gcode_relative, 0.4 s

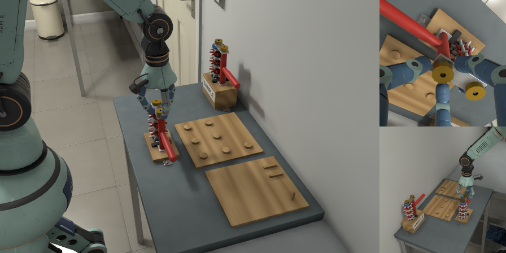R 346 17 156, 1 0 -100, -12 99 0, 31, tips 0 -24 147, 20 12 147, -20 12 147. Base. Camera 172 -846 771, 23 76 -61, 96 -29 0

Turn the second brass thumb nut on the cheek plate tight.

G91 G1 X0.0 Y0.0 Z0.0 A-0.3 B0.2 C46.8 S21.9
M100 (thumb) 0.0 4.5 0.0
M100 (index) -4.1 -3.0 0.0
M100 (middle) 3.4 -2.6 0.0
